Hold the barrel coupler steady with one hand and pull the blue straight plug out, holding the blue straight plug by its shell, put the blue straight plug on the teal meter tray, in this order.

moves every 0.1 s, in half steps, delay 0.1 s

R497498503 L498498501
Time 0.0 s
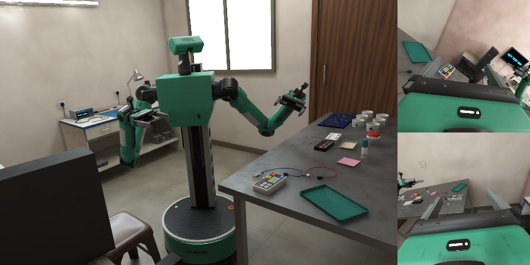C517 R453575547581508442442506419110e387647625 L600579565450507414419460544110e603635679

R499492504 L499492502
R499478502e501482498 L499478504e502482499
R499462502e500464500 L499462504e500464500
R497452503e500454500 L497452503e500454500
R497452503e500456500 L497450503e502454499
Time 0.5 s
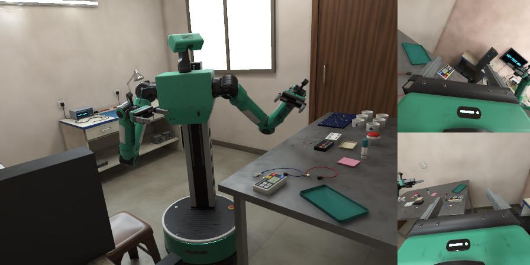C517 R453569546581508442442506419110e387643624 L600573565450507414419460544110e603631679

R498460501e501460504 L498458501e498458499
R499474502e502470507 L498472501e496470501
hold
hold
hold
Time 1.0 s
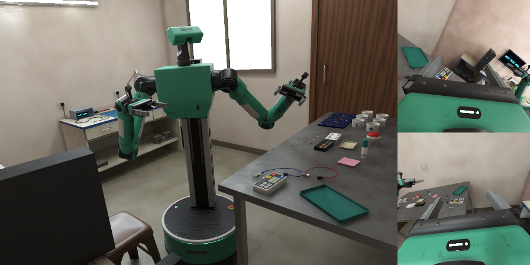C517 R453563547581508442442506419110e388635625 L600566565450507414419460544110e602623679

hold
hold
R518510501499494504460 L490508497502504494460
R545524496500488508460 L479520492506508487460
R569540490501480513460 L469534483512510480460
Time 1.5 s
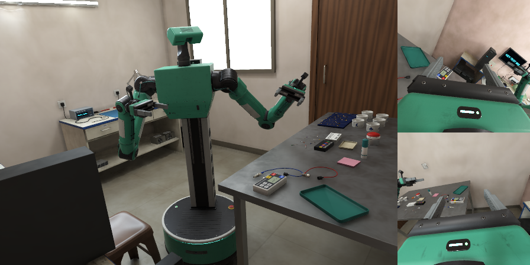C517 R456564546583509445444505417087e388635625 L599568564448510415419462545089e603623679

R584548488500476515470 L462544479513514477468
R590554489500476515500 L458550480513516475500
R590554489500476516500e536492468 L456550480513516475500
R589554491502476517500e539490465 L456552480513516475500
R589554491502476515500e539488465 L458554478513514475500
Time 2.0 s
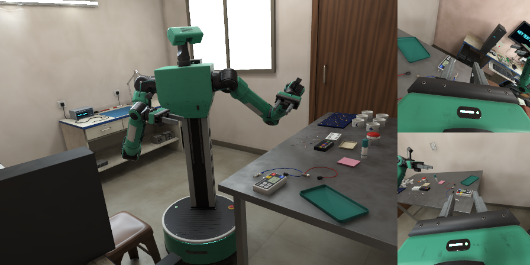C517 R479578543591521464463499407046e394633618 L589581558442531425418474552046e610617677

R588556489500478515500e539486465 L458556478515514475500
R586556490500478515500e541484464 L456556478515516475500
R585558492500476516500e543480464 L458558478513516475500
R587560493500476516500e545478463 L460560481513516475500
R585562492500476516500e547476463 L462560481513514475500
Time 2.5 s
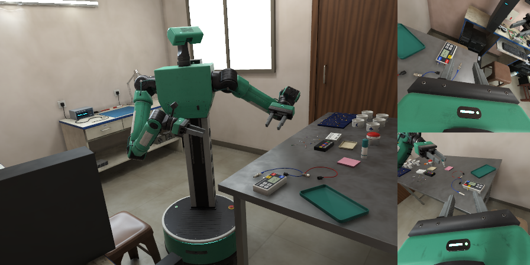C517 R503594540592535484485496401046e405629608 L578597551442554438422485561046e620608670

R583562492502476515500e552474462 L464562482513514475500
R581562493502476517500e556470463 L464562482513516475500
R578568494500476516500 L465564482513516475500
R575570498500474516500 L469564483513514475500
R573572499501474519500 L471566486513514475500e535432427
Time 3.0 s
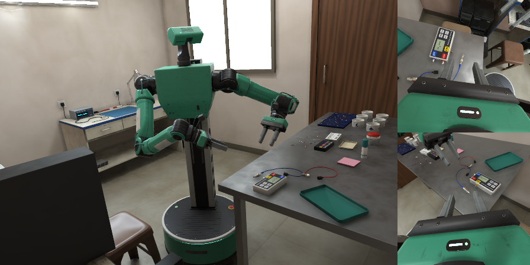C517 R526612538587548506509496400046e419622599 L569615546450573454429495570046e630595657

R568574500501472521500 L472568488513516475500
R563576503499472518500 L476568489513516477500
R550570505498480514500 L480564490509510484500
R538562506500488508500 L483556493504504493500
R525546507e525480492 L486544496501502498500
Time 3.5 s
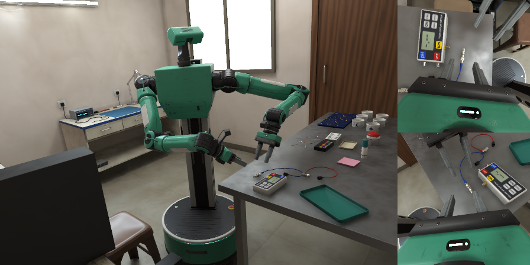C517 R543632538576561525531500405046e436611591 L563633542461586468437500577046e637578638

R517532507 L488532497
R505518504 L492516498500500500500
hold
hold
hold
hold
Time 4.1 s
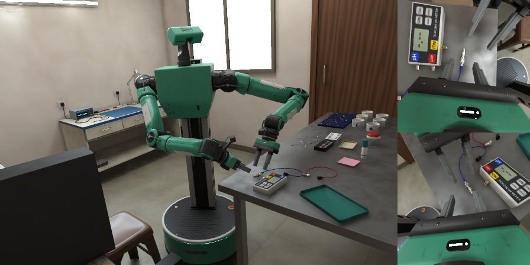C517 R546638538575561526532500405046e440609591 L562639541461587469437500578046e635582635

hold
R497496503 L499496504
L498494506
R497496503
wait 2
L499506498
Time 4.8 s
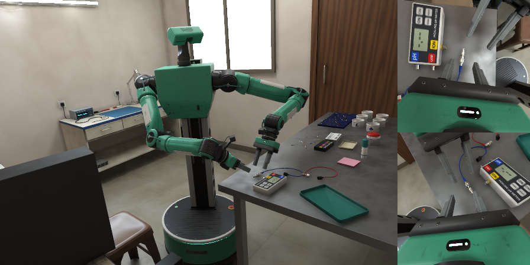C517 R546638539575561526532500405046e439610591 L562639541461586468437500578046e635581635

L496516493500500500482
L494522490
L493526494
L495524496
L494518498
